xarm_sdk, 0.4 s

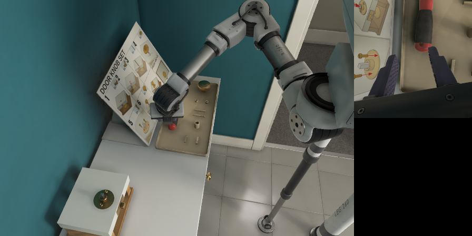R 674 -134 96, 12 -40 -91, -97 -26 -1, 44. Base. Camera 492 546 926, 13 -63 -76, -98 -19 -1
arm.set_servo_cartesian([673.8, -134.1, 96.4, -179.5, -24.6, -75.0])
arm.set_gripper_position(339)
base.move(0.0, 0.0, 0.0)

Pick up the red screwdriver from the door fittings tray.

arm.set_servo_cartesian([663.1, -161.8, 89.2, -179.6, -26.8, -88.5])
base.move(-0.1, -0.1, 0.0)
